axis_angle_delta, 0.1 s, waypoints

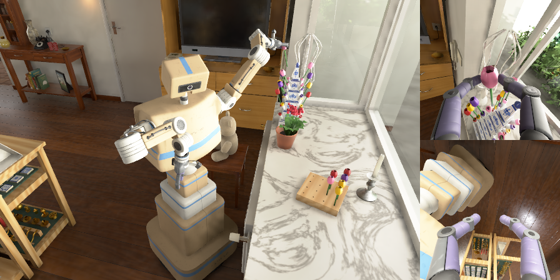R 245 -207 236, -15 -5 -99, 62 -78 -5, 36, tips 0 -27 146, 0 26 147. L -49 898 554, 2 94 -33, 95 9 30, 25, tips 0 21 145, 0 -21 146. Base. Camera 1055 -715 1110, -63 54 -56, 66 75 -2

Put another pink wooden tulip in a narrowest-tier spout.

right position: 0.0 0.0 0.0; rotation: 0.16 -0.97 -0.18 0.2; gripper: 3.6; thumb: 0.0 -0.1 0.0; index: 0.0 0.0 0.0
left position: -2.2 3.2 -5.2; rotation: -0.62 -0.75 0.22 10.8; gripper: 1.0; thumb: 0.0 -1.0 -0.3; index: 0.0 1.7 -0.6
base: 0.0 0.0 0.0
